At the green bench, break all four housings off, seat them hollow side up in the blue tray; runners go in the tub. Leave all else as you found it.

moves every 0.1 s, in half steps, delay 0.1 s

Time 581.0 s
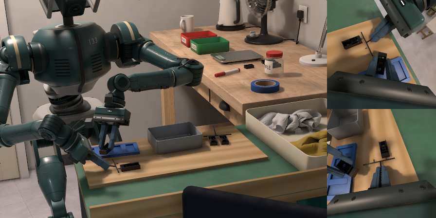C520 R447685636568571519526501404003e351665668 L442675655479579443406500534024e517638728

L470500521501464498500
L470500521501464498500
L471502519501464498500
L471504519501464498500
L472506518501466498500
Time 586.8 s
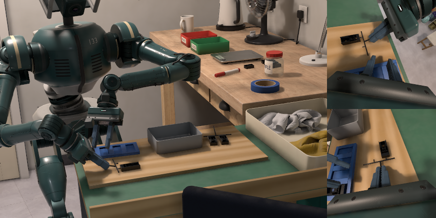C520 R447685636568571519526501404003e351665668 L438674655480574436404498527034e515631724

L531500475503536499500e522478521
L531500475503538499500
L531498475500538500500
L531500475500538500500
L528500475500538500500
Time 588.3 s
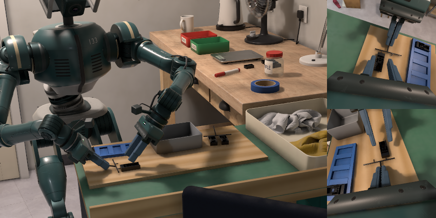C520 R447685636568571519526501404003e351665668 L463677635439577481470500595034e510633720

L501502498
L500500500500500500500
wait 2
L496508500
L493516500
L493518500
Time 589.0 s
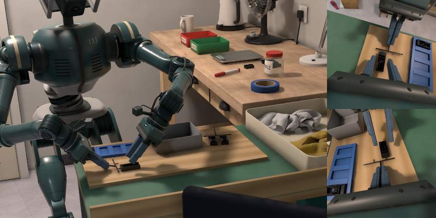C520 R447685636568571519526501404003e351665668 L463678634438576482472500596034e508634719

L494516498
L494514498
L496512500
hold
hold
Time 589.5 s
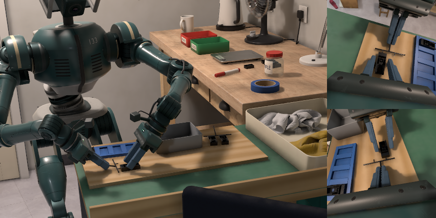C520 R447685636568571519526501404003e351665668 L461682634438576482472500596034e507636718

L500500500498500499466
hold
hold
hold
L501500498502502501500
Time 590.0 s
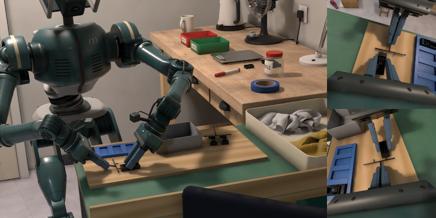C520 R447685636568571519526501404003e351665668 L461683634438577481472501596024e507636719

L501498498502508501500
L504498498500516500500
L504498498497520501500
L507498497500516500500
L506498499500508500500
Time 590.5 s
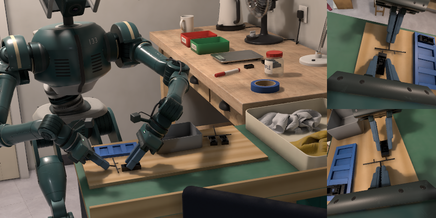C520 R447685636568571519526501404003e351665668 L462683634437576488482501598024e503635715

hold
hold
L502488504500496500500
L505478508501490498500
L503480514501480498500
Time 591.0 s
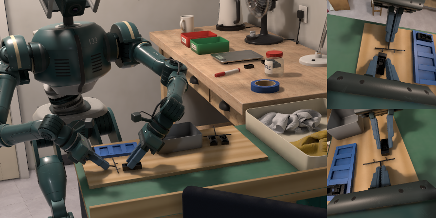C520 R446685636568571519526501404003e351665668 L463682634437577490484500599024e503635715

L500488519503470499500e556492543
L496492524503464499500e556490546
L495492526501464498500e552484548
L497494527501464498500e544484543
L497496527503464499500
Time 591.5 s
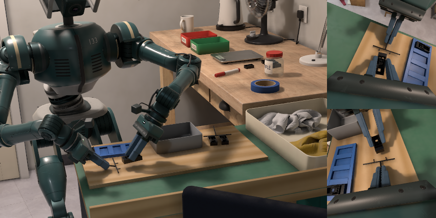C520 R447685636568571519526501404003e351665668 L462677639443577473458500591024e516631726

L497496527503464499500
L499496528503464499500
L499498528504464498500
L499498528504464498500
L499498528501464498500
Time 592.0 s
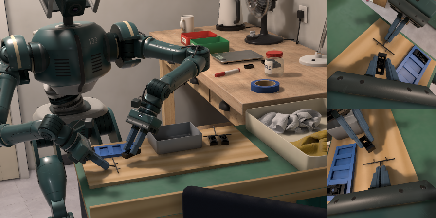C520 R447685636568571519526501404003e351665668 L462676647455578457430499571024e525626735

L500498529501464498500
L500498529503462499500
L499498528503462499500
L499500528503464499500
L500500529501464498500
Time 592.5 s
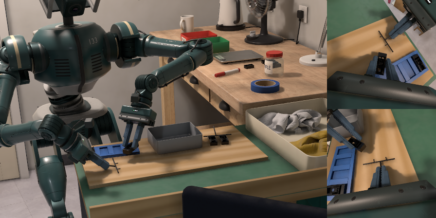C520 R447685636568571519526501404003e351665668 L461675656473579445409498541024e528622740

L499500531501462498500
L499500531502462501500
L499502531502464501500
L499504531501464498500
L498506529501464498500
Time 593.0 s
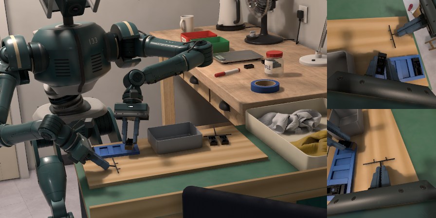C520 R447685636568571519526501404003e351665668 L461675663491579440401497511024e527623739

L499508528500466500500
L500508519500474500500
L501508513500482500500
hold
L499502502500498500500
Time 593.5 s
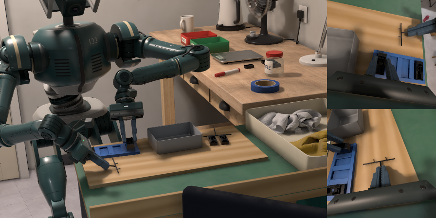C520 R447685636568571519526501404003e351665668 L461677669507580440401496484024e525627735

hold
hold
L502504497501498498500
L503508495
L501510498499500497500e496500495
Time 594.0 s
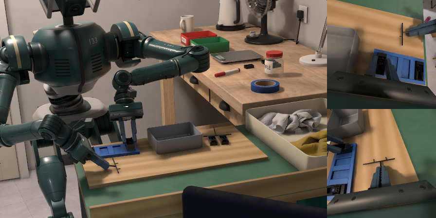C520 R447685636568571519526501404003e351665668 L461678669508580440402497482024e524627734

L500508500e498496496
L499506497498500499500
L500504496496500500500
L501508498489500498500
L500508500485500497500
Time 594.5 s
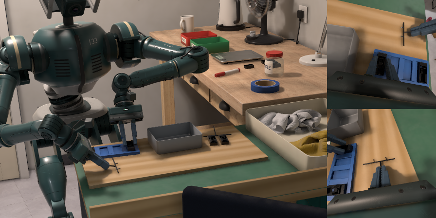C520 R447685636568571519526501404003e351665668 L461680668510579439402498482024e524627734

L499504502
hold
hold
L500500500500500500510
hold
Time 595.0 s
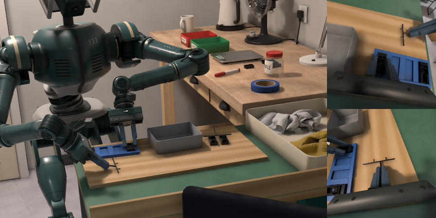C520 R447685636568571519526501404003e351665668 L461681669510574434402498482024e524629735

hold
hold
R502496501 L501498503
R507480507 L503482507
R520464517499498502500 L508464513501500498481
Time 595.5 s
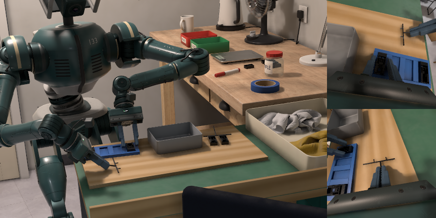C520 R447684636568571519526501404003e351665668 L461680669510574434402498482034e524629735

R542454534498494503500 L532450521504502498500
R563450550498492503500 L556448527508504495500
R575458561500494504500e566484493 L574456536509506497500e542458582
R580470564500494504500e572488499 L584470540509506497500e541466598
R584476566498492503500e574484503 L590482541510506495500e536478607
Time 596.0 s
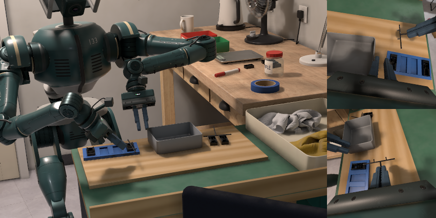C520 R462672648565573522531501405003e362660666 L474668676511577437401502485015e532621747

R585482564498492503500e575482506 L590488541509504494500e527488606
R585486564498494503500e578482512 L590492541508504495500
R584490566498494503500 L590496541509506497500
R584494566498494503500 L590500541509506494500
R579502563500494504500 L591504540509506494500
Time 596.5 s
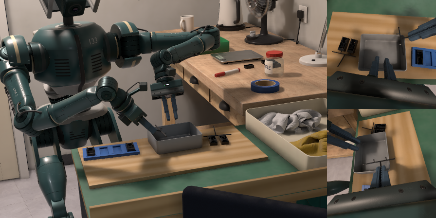C520 R485668666560576525538501407003e383655668 L500665688513581443401509491015e538617777

R561508549498496503500 L591508540509506494500
R541512532499498502500 L591512540509506494500
R521508516500498500500 L588520538509504494500
L581528533508504495500
R500500500 L560530525506504494500
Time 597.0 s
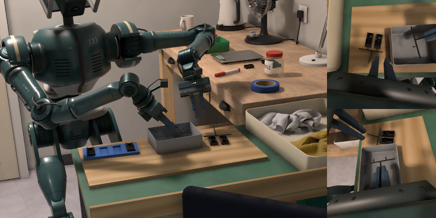C520 R498670676557578526541501409003e396651673 L525669698516585450401516496015e535619798

L539528513503504495500
L517518506
hold
hold
L498500499
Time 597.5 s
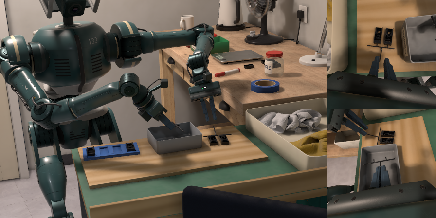C520 R498670676557578526541501409003e396651673 L533674701517585451402519499015e534620803

hold
hold
R500518500 L505510496497500501500
R500536500 L508518491496500500500
R501548498 L508522491496500500500
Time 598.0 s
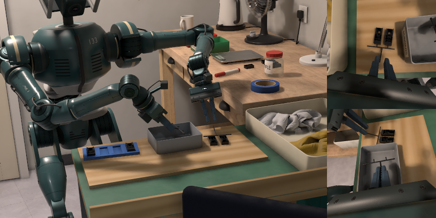C520 R498673676557578526541501409003e396652674 L533675700517585450402518498015e534620802

R501550498 L507522493
R500542500 L506520494
R500528500 L503518495
R498514499 L503516495
L502512497
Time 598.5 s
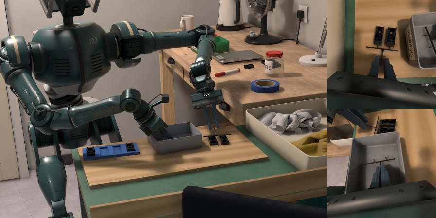C520 R498683676557578526541501409003e394657676 L535681698517584449402518498015e535621800

L501506498
hold
hold
R500500500500500500518 L500500500500500500485
hold
hold
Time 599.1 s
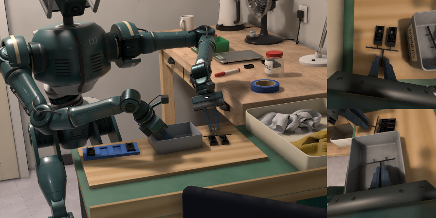C520 R498683676557578526541501409004e394657676 L535682698517584448402518498010e535621800

hold
hold
hold
hold
R500488500e505500503 L503484492500506500500
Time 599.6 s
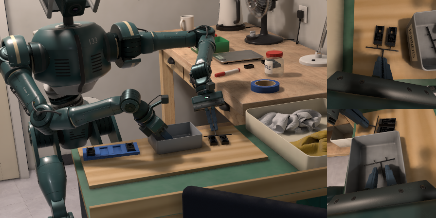C520 R498683676557578526541501409021e394657676 L535682698517584448402518498003e535621800

R500474500 L508466481500512500500
R500468500 L516454465499522502500
R498466499500502500500 L519448448499530502500
R495458497 L510448437500534500500
R488452492501504498506e501488491 L497454431500536500500e510484437
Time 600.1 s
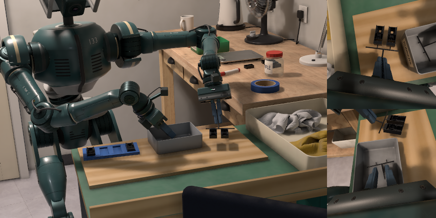C520 R497676676557578526540501408021e395655675 L538671689507584446403518517003e536620795

R482452488501506498500e486490484 L483462430500536500500e508482432
R474458485501508498500 L473466428498536499500
R466462478501510498500 L464476431498536499500
R461466475499510497500 L457482434500536500500
R456476472499510497500 L450488437500536500500
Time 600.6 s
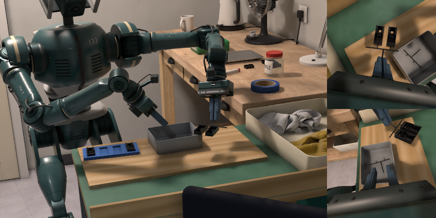C520 R490664671561577522533501406027e391652670 L531662670489585448415519548003e538617776

R453482470501512498500 L444492440500536500500
R451488468501512498500 L440496442500536500500
R451490468501510498500 L438500445500534500500
R450496467502510497500e456516495 L435502449500534500500e478498431
R450504467502510497500 L434506450499536502500e475502429
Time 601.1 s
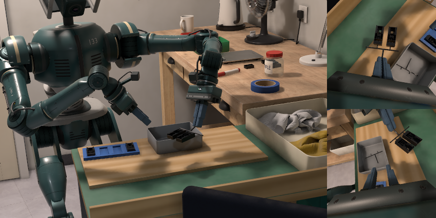C520 R477659663564575515523500403027e379654666 L515661654472585455436518574003e535617756

R450508467499510497500 L432510454497536501500e472508429
R451512468499512497500 L430514457498534499500e468512432
R453516470501512498500 L430516462498534499500e465510437
R456522469501510498500 L426520467500536500500
R461528472499510497500 L427526472500536500500
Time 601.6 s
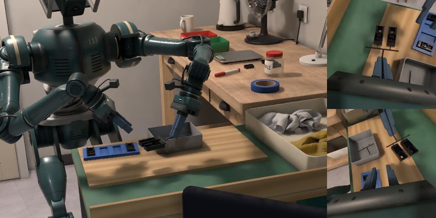C520 R464663654568573509512500401027e365659665 L496665642459585467465519592003e526618737

R464532474499510497500 L428530479500534500500
R469538478499510497500 L431536489500534500500
R474540481501510498500 L433544497500534500500
R483538486501508498500 L444546506500530500500
R489532491499506497500 L458542513500526500500
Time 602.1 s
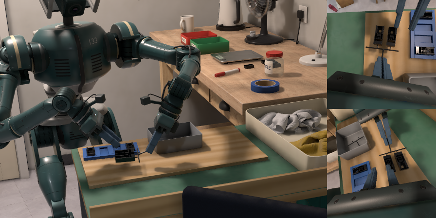C520 R455672648570571502503500400027e353665669 L476675638451586482497518598003e515624723

R494530494498506499500 L476532511498516499500
R496526495500506500500 L491524503500506500500
R498514499 L499514502500502500500
R500504500
hold
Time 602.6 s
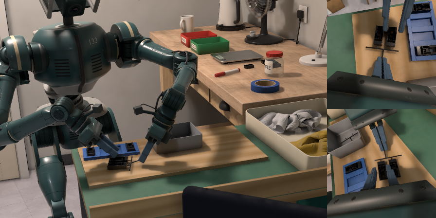C520 R454678646571571499499500400027e350668671 L471682640450586487507519598003e512628721

hold
R506508502500502500500
R511516502503504499500
R509520501
R507518500
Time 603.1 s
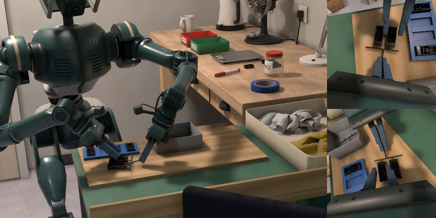C520 R455681647571571499497501400027e351669672 L472682640450586487507519598003e512628721

R506514499
R504510500
hold
hold
R500500500500500500473
hold
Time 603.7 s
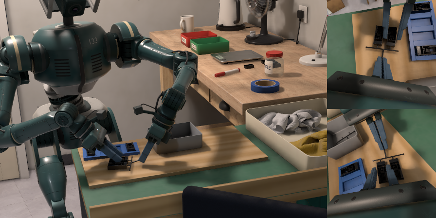C520 R456684647571571499497501400027e351670673 L472682640450586487507519598003e512628721

hold
hold
R500500500500502500500
R500500500500508500500
R499500502500516500500
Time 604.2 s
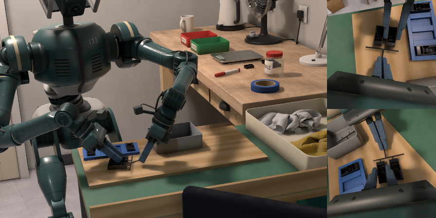C520 R456684647571571498496501400024e351670673 L472682640450586487507519598003e512628721

R495498504500518500500
R492498505500516500500
R493500503500510500500
hold
hold
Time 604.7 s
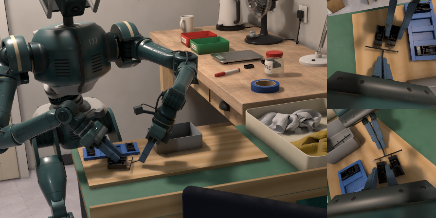C520 R455684648570571489483501401024e350672675 L472682640450586487507519598003e512628721

hold
R497488501500506500500
R495476504499512502500
R496478509501520503500
R499484513501530503500
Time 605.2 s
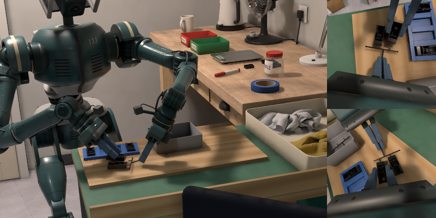C520 R454680648568571484476501403024e350672674 L472682640450586487507519598003e512628721

R501488517501536503500
R499490521500538500500e530520517
R498492522500536500500e533520519
R498494522502536501500e535512516
R499494523501536503500e532496499
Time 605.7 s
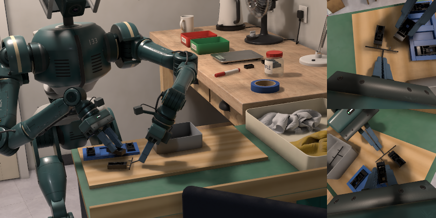C520 R454677653559572463446501416024e356676678 L472682640450586487507519598003e512629721

R499498523501536503500e529484485
R498498522503536502500e530474476
R496498524503536502500e531460467
R496498524502538501500e533450464
R496500524502538501500e540456471
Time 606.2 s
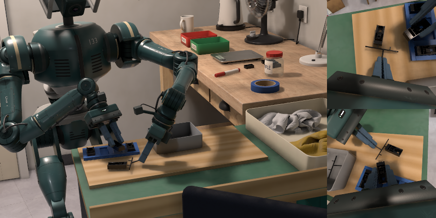C520 R453676661539574445418500443024e367668672 L472682640450586487507519598003e512628721

R498502525503536502500e546466484
R497504527503536502500e549472494
R497506527503536502500e548472495
R498510522502534501500e545448482
R499512513502528501500e532440476
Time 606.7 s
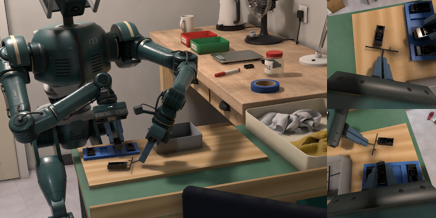C520 R452677667519575437404500471024e377661669 L472682640450586487507519598003e512628721

R497510505503520499500e520456484
R497506501503510499500e507478493
R500502500
hold
hold
R500506500
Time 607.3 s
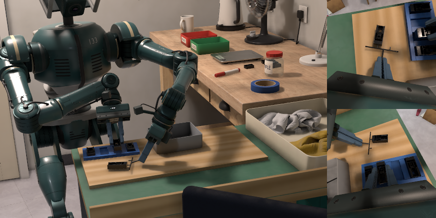C520 R452679668511576436401500483024e382651666 L472682640450586487507519598003e512628721

R500512500498500499500e500492496
R500512500e502486494
R501508498e502484494
R501506498499500502500e502484494
R499506497496500500500e502488497
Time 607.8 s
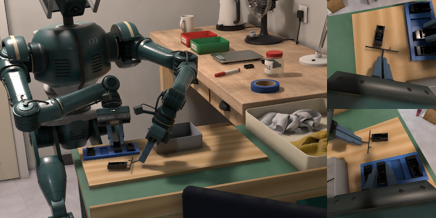C520 R452681668512575435401500483024e382649665 L472682640450586487507519598003e512628721

R500506500489500498500e506490499
R499506502487500499500
R502504501491500499500e507492500
hold
hold
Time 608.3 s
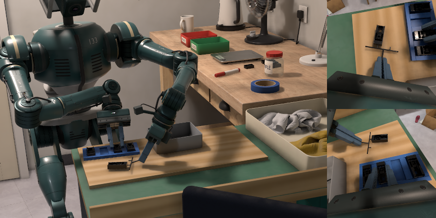C520 R452683668512569429401500483024e384646664 L472682640450586487507519598003e512628721

R500500500500500500510
hold
hold
hold
R499498502
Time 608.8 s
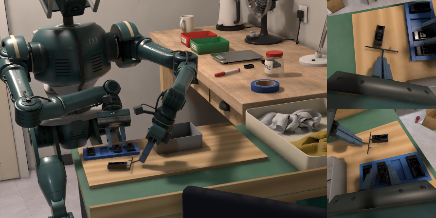C520 R452683668512569429401500483034e384646664 L472682640450586487507519598003e512628721

R498486503500496500500e500480493
R499474502500490500500e496456483
R501474491500480500500e480446475
R502482478500470500500e460438469
R502488468500464500500e446434470
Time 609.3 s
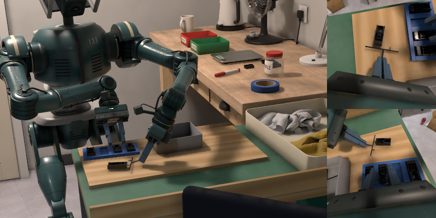C520 R452678666523569431405500469034e380634659 L472682640450586487507519598003e512628721

R502490468502464501500e438444474
R501494469502464501500e438462481
R502496468502462501500
R503496469503462499500
R503496469501464498500
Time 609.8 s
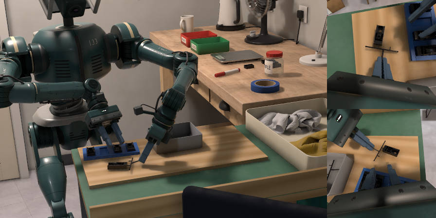C520 R453676658542570442420500440034e366625655 L472682640450586487507519598003e513629721

R501498469500464500500
R501498469500462500500
R502500468500462500500
R501502469502464501500
R502500471502464501500
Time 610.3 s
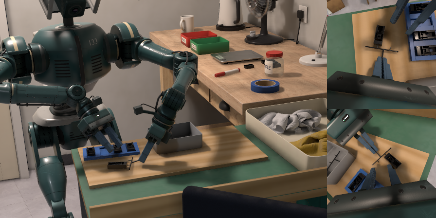C520 R453676649560570461445500416034e350622654 L472682640450586487507519598003e513629721

R502500471500462500500
R500504471500462500500
R500504471500462500500
R501506472500462500500
R503508473499466502500e506494499
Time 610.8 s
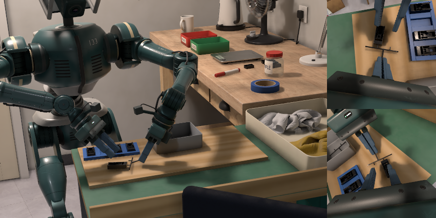C520 R453677641569571485478500402034e343617655 L472682640450586487507519598003e513629721

R505510482499472502500e508508498 Le500492500
R503510492500480500500e506516499
R501508498500488500500e500512500
Re500502500
hold
